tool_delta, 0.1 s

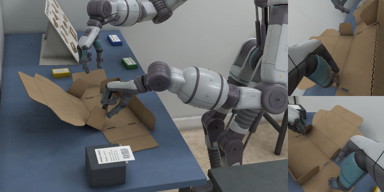R -171 763 1604, 20 97 -16, -63 0 -77, 31, tips 21 23 153, 22 93 155, 8 54 93. L -86 822 1338, -38 91 -18, 86 28 -42, 0, tips 17 -49 151, 24 -71 155, 9 -56 78. Base. Camera 877, 3 49 87, 100 -6 0

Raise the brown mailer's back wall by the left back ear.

R543526512502494486500t500501501i500500500m500500500 L499499497500500500511t504515501i498489499m500501505 B500500500
